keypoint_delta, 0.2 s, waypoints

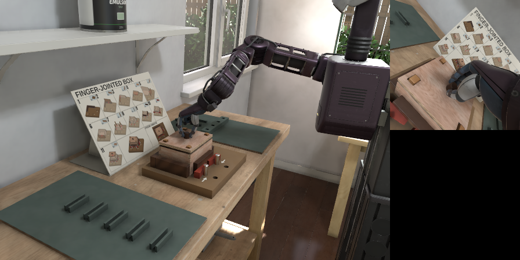R -7 412 1004, -4 100 2, -96 -5 29, 13, tips 13 26 104, 21 51 105, 5 52 106, -8 35 47, -18 35 43. Base. Camera 549, 2 37 93, 100 -5 0

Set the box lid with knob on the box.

R501505500487499503511500495t502516495i498492498m500492497r500499501l500500500 B500500500
